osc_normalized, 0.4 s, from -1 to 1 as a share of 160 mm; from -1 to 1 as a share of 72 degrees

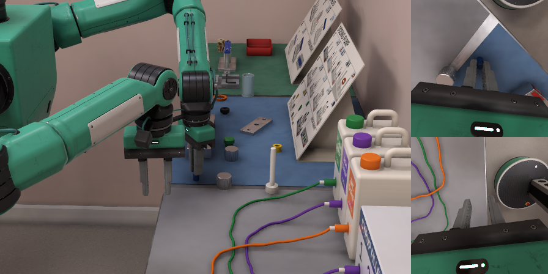R 448 -318 156, 0 1 -100, -100 -9 0, 31. L 506 19 33, 0 0 -100, -49 87 0, 11. Base. Camera 589 -1461 760, -4 92 -40, 100 4 0

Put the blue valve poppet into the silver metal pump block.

[0.000, 0.000, 0.000, 0.000, 0.000, 0.000, 0.44, 0.002, 0.010, 0.069, 0.000, 0.000, 0.000, 1.00, 0.000, 0.000, 0.000]
